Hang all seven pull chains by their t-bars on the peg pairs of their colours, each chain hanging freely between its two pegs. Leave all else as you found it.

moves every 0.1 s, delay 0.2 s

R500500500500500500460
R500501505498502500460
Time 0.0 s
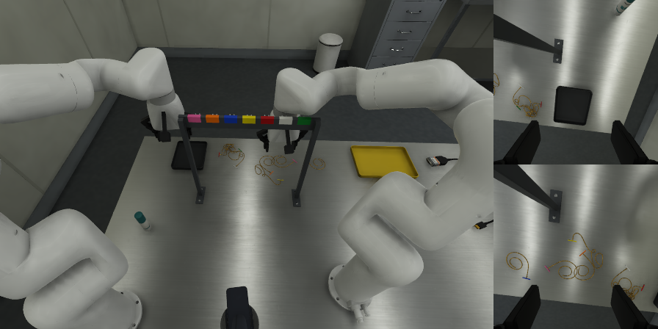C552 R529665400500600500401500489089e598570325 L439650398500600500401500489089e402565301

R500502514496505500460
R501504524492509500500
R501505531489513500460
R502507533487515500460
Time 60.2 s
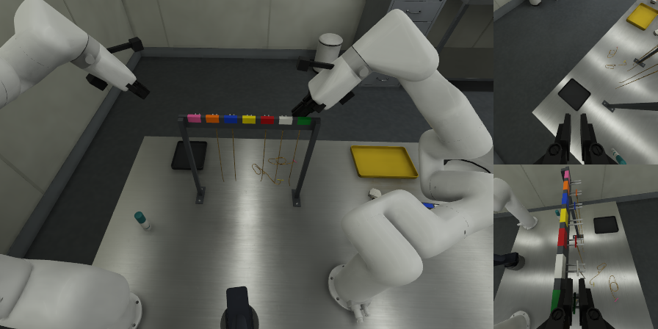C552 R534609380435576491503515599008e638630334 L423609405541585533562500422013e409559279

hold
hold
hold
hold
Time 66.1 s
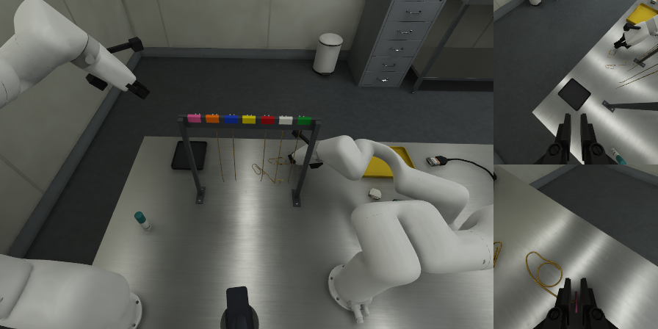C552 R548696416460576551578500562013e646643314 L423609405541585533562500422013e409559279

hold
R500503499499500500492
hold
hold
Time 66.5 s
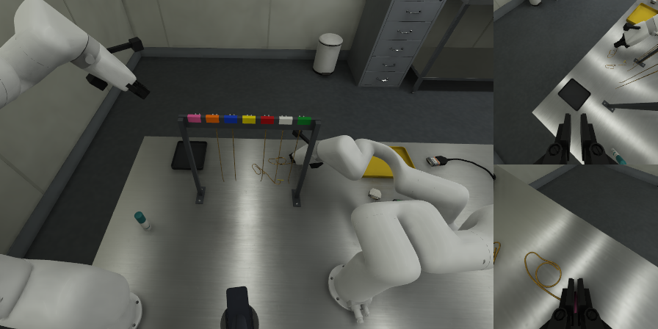C552 R548696417460576551578500562004e646643314 L423609405541585533562500422013e409559279

hold
hold
hold
hold
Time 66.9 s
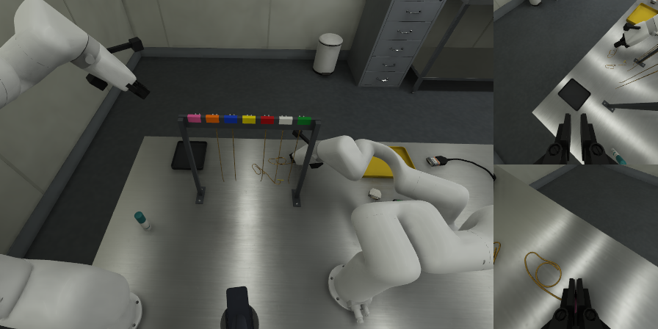C552 R548696417460576551578500562002e646643314 L423609405541585533562500422013e409559279

hold
R499494499499499500500
R499484499499498500500
R499471500500496500500e502488499
R500464500499494500500e502486498
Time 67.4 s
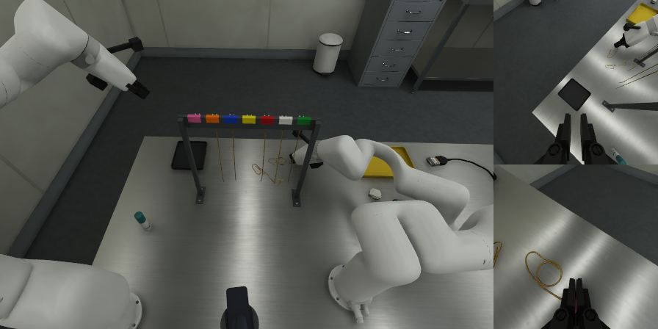C552 R548694416459576550578500563002e647642314 L423609405541585533562500422013e409559279

R499455500499493501500e502483498
R496445500499491501500e501480500
R494441499499490501500e500480503
R492441499498489501500e498483506
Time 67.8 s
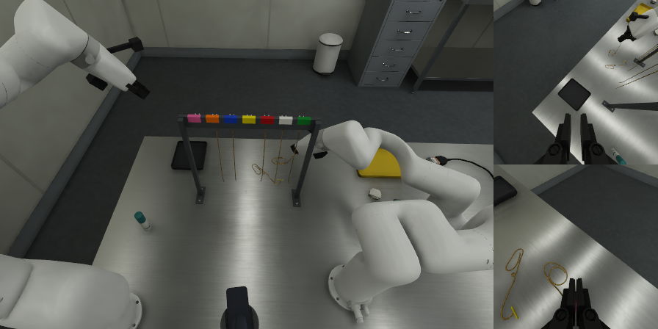C552 R547678416454576546572501569001e647636313 L423609405541585533562500422013e409559279

R490441499498489502500e497485510
R488440499498489502500e495486515
R484442497498489501500e493485519
R481443497498488501500e490484523
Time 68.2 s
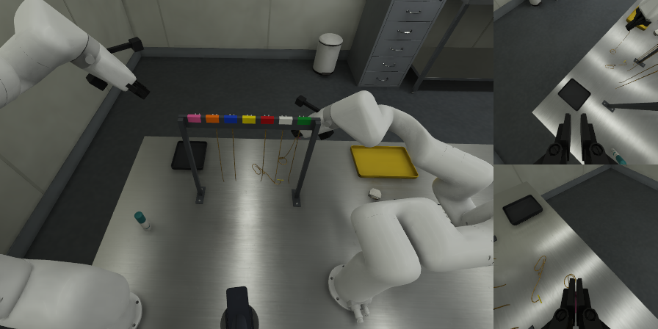C552 R544655416447576537561504579001e646629317 L423609405541585533562500422013e409559279

R475446495498488501500e487482526
R472447495498488501500e484481529
R466452492498488501500
R462455491498488501500
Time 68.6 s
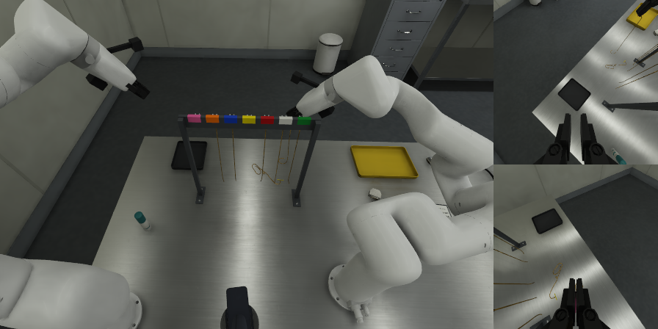C552 R535634414441576527548507587001e642623326 L423609405541585533562500422013e409559279

R456461489498489501500
R452465488498489501500
R450471486498490501500e470483530
R448475485499490501500e468485529
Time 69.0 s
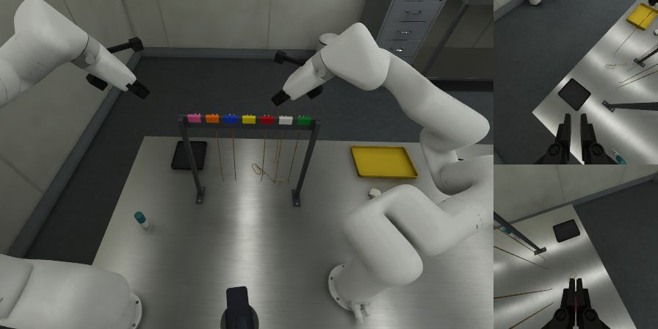C552 R519618410437576515534510593001e632614337 L423609405541585533562500422013e409559279

R446480484499490501500e466486527
R444482484499490501500e463485525
R444486484498491500500e462486523
R444488483499492500500e460487521
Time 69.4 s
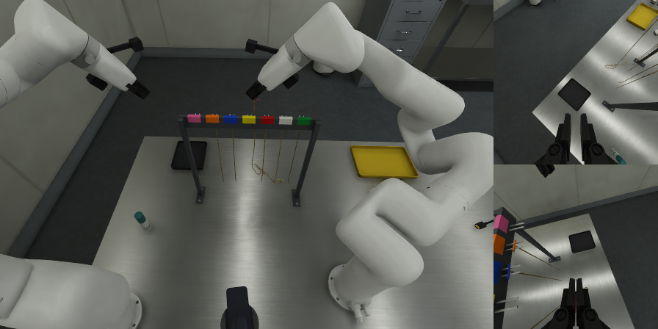C552 R498609404435576505521512597001e619608348 L423609405541585533562500422013e409559279

R444492483499492501500e459489519
R445495483499492501500e460491516
R451497485499494501500e463493513
R459498486499495500500e468495510
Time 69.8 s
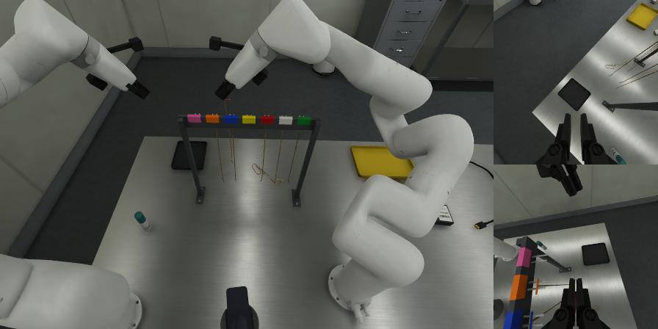C552 R477606397435576496510514599001e604604356 L423609405541585533562500422013e409559279

R469500490500496500500
R479501494500497501500
R489501496
hold
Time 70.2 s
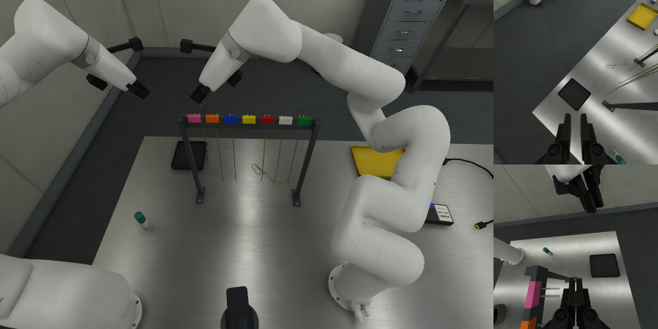C552 R464605393435576491504515599001e593602359 L423609405541585533562500422013e409559279

R500500500500500500500
hold
hold
hold
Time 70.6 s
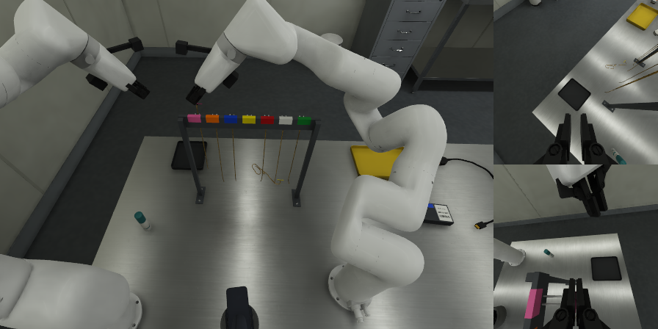C552 R463606393435576491504515599001e593602359 L423609405541585533562500422013e409559279

hold
R500500499
R500500493
R500501485
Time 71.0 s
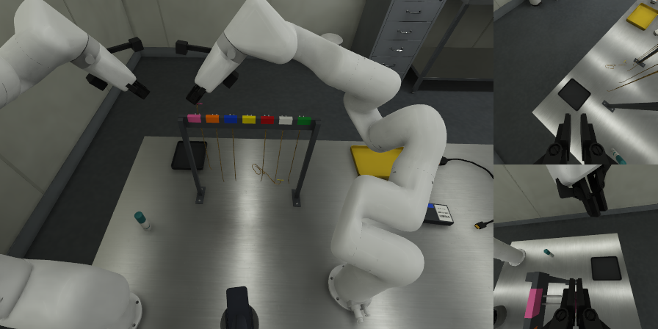C552 R463606393435576491504515599001e593602359 L423609405541585533562500422013e409559279

R500502480
R500504479
R500505483
R500506486
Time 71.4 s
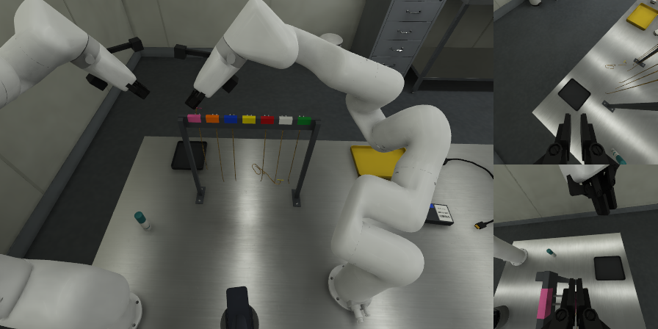C552 R463606386435576491504515599001e595601358 L423609405541585533562500422013e409559279

R500506492
R500504497499500500510
R500502500500500500503
hold
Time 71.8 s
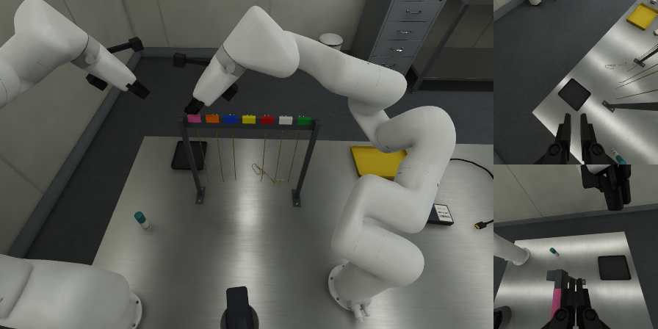C552 R463608382435576491504515599001e597602357 L423609405541585533562500422013e409559279

R500501500
hold
hold
hold
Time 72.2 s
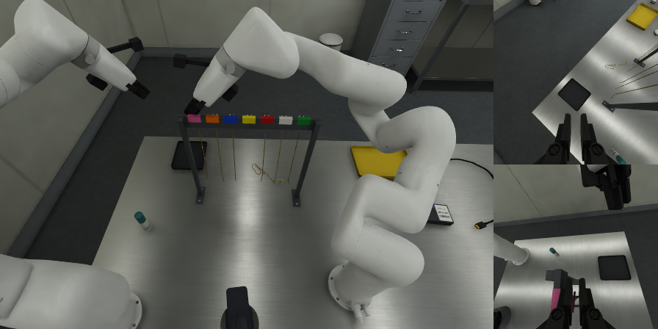C552 R463609382435576491504515599008e597602358 L423609405541585533562500422013e409559279

hold
hold
hold
hold
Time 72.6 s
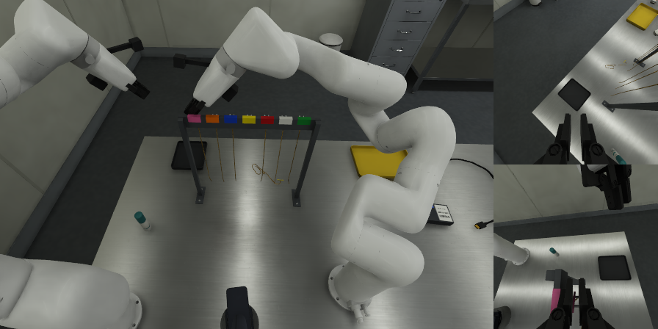C552 R463609382435576491504515599008e597602358 L423609405541585533562500422013e409559279

hold
hold
R500497500
R501494502500499500500e496501502
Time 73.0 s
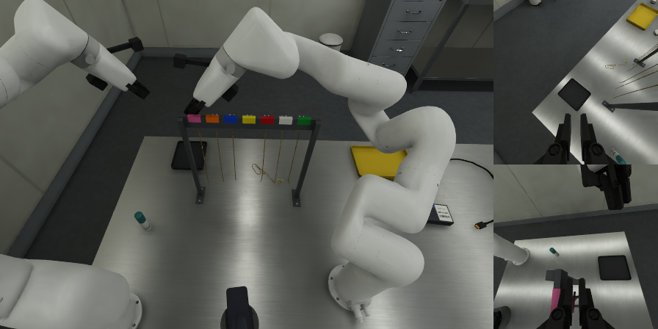C552 R463609382435575491504515599008e597602358 L423609405541585533562500422013e409559279

R504493511500495500500e493505505
R508497520501490500505
R516507526501485500500
R524514524502481500500
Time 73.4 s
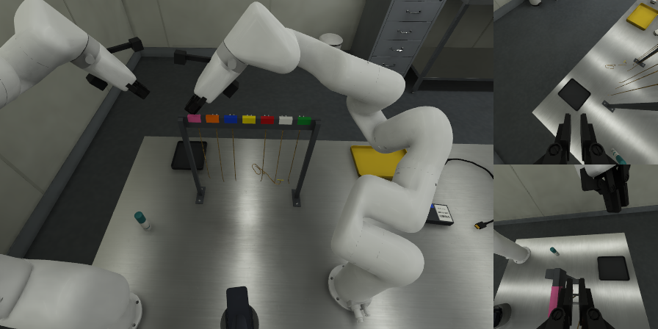C552 R464607386436576488498514599008e595603359 L423609405541585533562500422013e409559279

R531521522502479500500
R535524517502478500500
R537528513502478500500e505522506
R540530511502478501500
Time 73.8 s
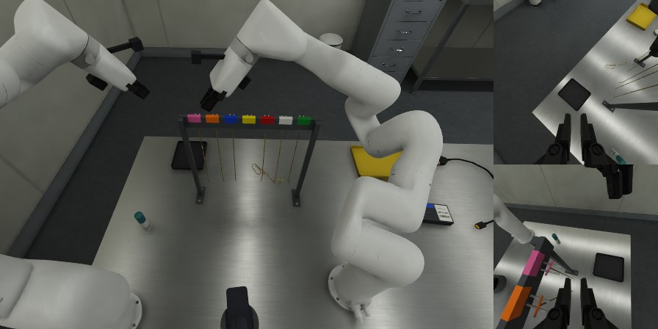C552 R475614395441576473472511595013e596610361 L423609405541585533562500422013e409559279

R541532509501478501500
R543533508501478500500
R543536507501478500500
R543536506502478501500e505516501
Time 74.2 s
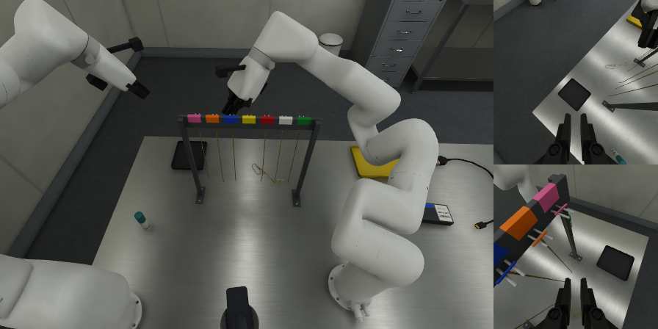C552 R490626398449576459446509583013e599618363 L423609405541585533562500422013e409559279

R544538506502478501500e505517501
R544538505502478501500e504515501
R544540503501477500500e503512500
R543542503501478500500e502512500
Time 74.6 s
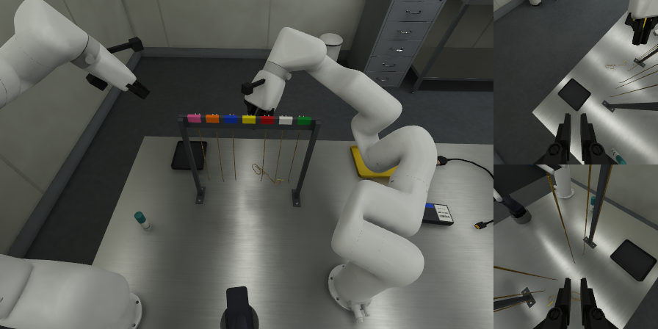C552 R507640400461576448424505564013e602624363 L423609405541585533562500422013e409559279

R541545503501478501500e502514500
R539548503501478501500e502515500
R535552502501478501500e500516501
R530555501501479501500e499516501
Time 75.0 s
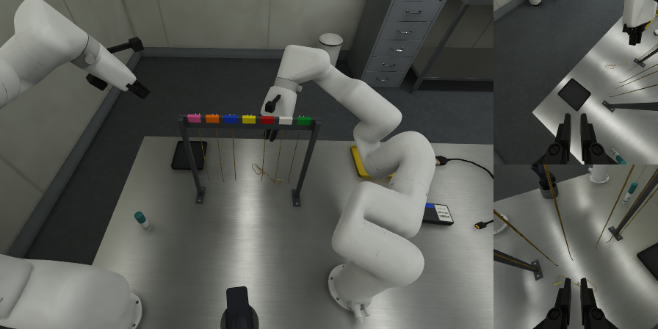C552 R523656402476576440408502540013e603630363 L423609405541585533562500422013e409559279

R523556501501481501500e498517501
R516553500501483500500e496517501
R509544500501487500500
R504532500501491500500
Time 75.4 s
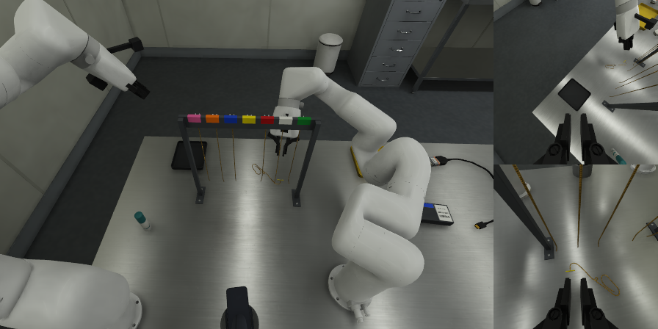C552 R533678402490576436401500515013e603637363 L423609405541585533562500422013e409559279

R502517501
hold
hold
hold
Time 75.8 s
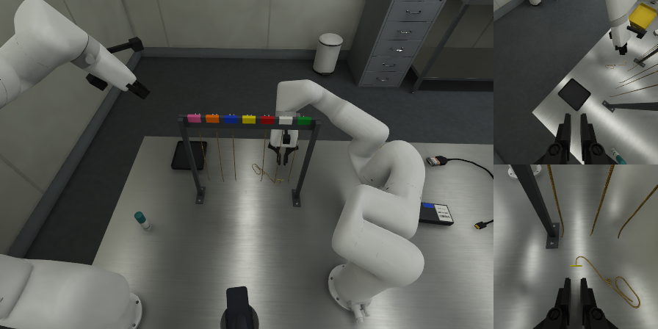C552 R534686402496576436400500507013e602639363 L423609405541585533562500422013e409559279

R499503490497501500500
R498506480494501501500
R498513470492501501500
R497515470492501501500
R498517476494501500500e511509494
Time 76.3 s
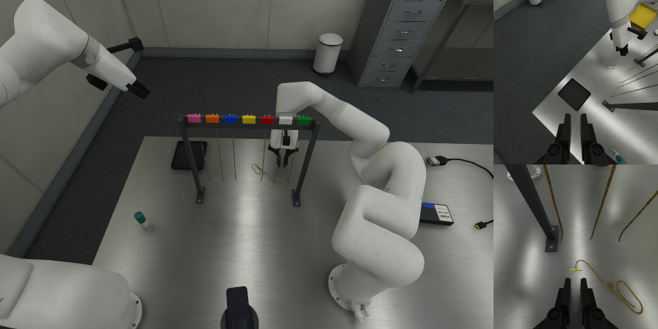C552 R533688397495573432400500508013e605642362 L423609405541585533562500422013e409559279

R499518484496500500500e507505496
R500512494
R500508497
R500505500
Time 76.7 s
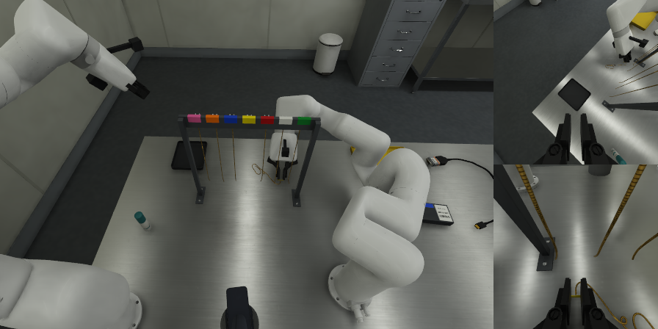C552 R533694389494569428400500508013e608645360 L423609405541585533562500422013e409559279

R500505501
R500505500
hold
R500504500500501500493
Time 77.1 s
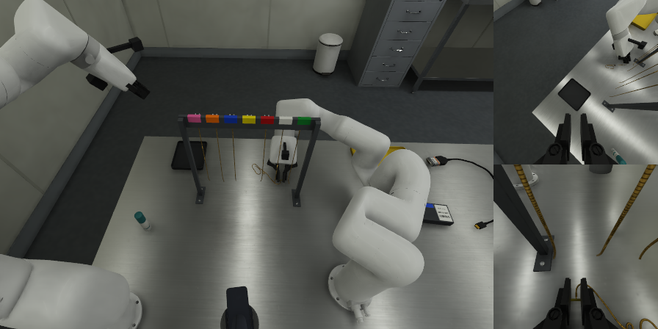C552 R533696389494568427400500508013e608646360 L423609405541585533562500422013e409559279

R500504500500501500493
R500504500500500500493
R499504500500500500489
hold
hold
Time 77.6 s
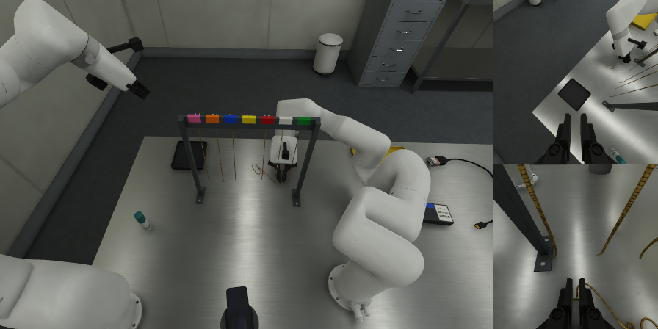C552 R533696389494568427400500509003e607646360 L423609405541585533562500422013e409559279

hold
hold
hold
hold
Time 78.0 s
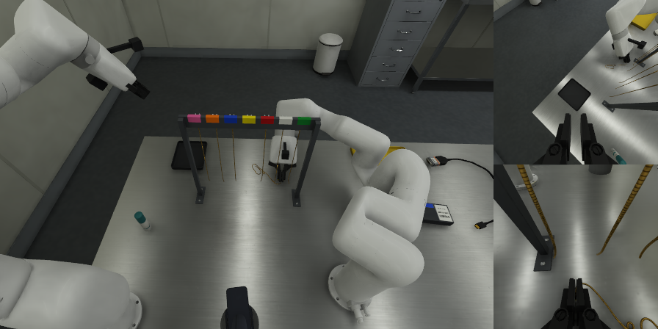C552 R533696389494568427400500509001e607646360 L423609405541585533562500422013e409559279

R499496500501501500500
R499486501501502500500
R499472503501505500500
R500461507501507500500
R501453508500510500500e507485498
